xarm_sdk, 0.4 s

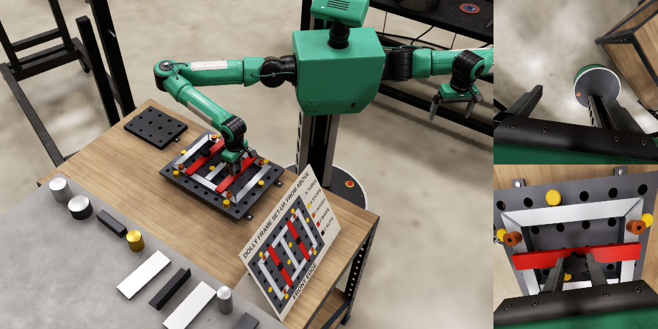R 364 -411 97, 0 0 -100, 82 -58 0, 36. L 382 333 332, 0 0 -100, 0 -100 0, 110. Base. Camera 1555 -396 1411, -68 2 -74, 5 100 -3
right.set_servo_cartesian([364.0, -410.7, 96.8, 180.0, 0.0, 54.8])
right.set_gripper_position(279)
left.set_servo_cartesian([382.2, 332.8, 331.6, 179.9, -0.2, 0.0])
left.set_gripper_position(850)
base.move(0.0, 0.0, 0.0)

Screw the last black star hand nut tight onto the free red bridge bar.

right.set_servo_cartesian([364.3, -410.5, 97.9, 180.1, 0.1, 58.1])
right.set_gripper_position(495)
left.set_servo_cartesian([382.3, 333.1, 331.5, 179.9, -0.3, 0.0])
